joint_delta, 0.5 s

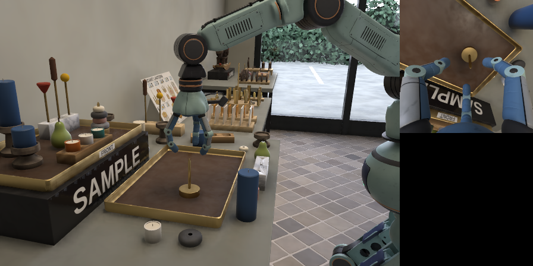R joints -40 47 60 -6 68 -62, 480 411 144, 0 -1 -100, -25 97 -1, 70, tips 0 -43 146, 37 22 147, -37 22 147. Torso joints 261. Base. Camera 74 1124 428, 45 -84 -29, -88 -47 1

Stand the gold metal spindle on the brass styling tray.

R491508486500503504500t500500500i500500500m500500500
